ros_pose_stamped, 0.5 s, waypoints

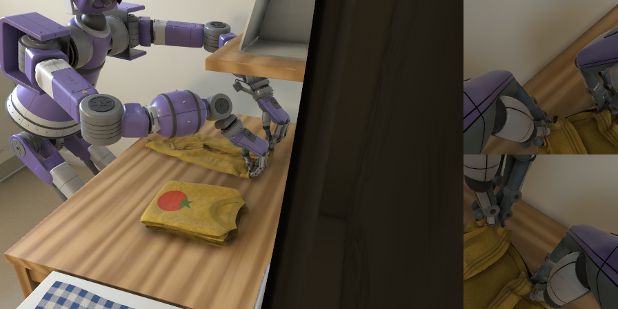R 653 -29 20, 0 12 -99, 99 14 2, 0, tips 15 38 125, 22 50 126, 4 48 126, -13 47 121. L 665 70 58, -4 -15 -99, -97 26 0, 0, tips 18 -49 123, 22 -56 127, 5 -40 120, -13 -47 122. Base. Camera 940 -932 592, -32 81 -49, 92 39 3
right_pose: {position: {x: 0.6528, y: -0.0287, z: 0.0201}, orientation: {x: -0.652, y: -0.755, z: -0.046, w: 0.039}}
right_gripper: {position: 0.0000}
right_thumb: {thumb_x: 0.0147, thumb_y: 0.0376, thumb_z: 0.1251}
right_index: {index_x: 0.0218, index_y: 0.0501, index_z: 0.1256}
right_middle: {middle_x: 0.0040, middle_y: 0.0485, middle_z: 0.1263}
right_ring: {ring_x: -0.0129, ring_y: 0.0470, ring_z: 0.1212}
left_pose: {position: {x: 0.6654, y: 0.0704, z: 0.0584}, orientation: {x: 0.608, y: -0.790, z: 0.048, w: 0.062}}
left_gripper: {position: 0.0000}
left_thumb: {thumb_x: 0.0177, thumb_y: -0.0490, thumb_z: 0.1234}
left_index: {index_x: 0.0224, index_y: -0.0564, index_z: 0.1273}
left_middle: {middle_x: 0.0053, middle_y: -0.0402, middle_z: 0.1202}
left_ring: {ring_x: -0.0129, ring_y: -0.0467, ring_z: 0.1217}
base: {forward: 0.0000, left: 0.0000, turn_left: 0.000}

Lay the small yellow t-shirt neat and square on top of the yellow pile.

right_pose: {position: {x: 0.6506, y: -0.0297, z: 0.0286}, orientation: {x: -0.653, y: -0.755, z: -0.046, w: 0.039}}
right_thumb: {thumb_x: 0.0203, thumb_y: 0.0776, thumb_z: 0.1035}
right_index: {index_x: 0.0179, index_y: 0.0260, index_z: 0.1131}
right_middle: {middle_x: 0.0053, middle_y: 0.0347, middle_z: 0.1181}
right_ring: {ring_x: -0.0128, ring_y: 0.0469, ring_z: 0.1212}
left_pose: {position: {x: 0.6657, y: 0.0706, z: 0.0578}, orientation: {x: 0.608, y: -0.790, z: 0.048, w: 0.062}}
left_thumb: {thumb_x: 0.0202, thumb_y: -0.0822, thumb_z: 0.1036}
left_index: {index_x: 0.0191, index_y: -0.0287, index_z: 0.1145}
left_middle: {middle_x: 0.0046, middle_y: -0.0382, middle_z: 0.1194}
left_ring: {ring_x: -0.0129, ring_y: -0.0474, ring_z: 0.1216}
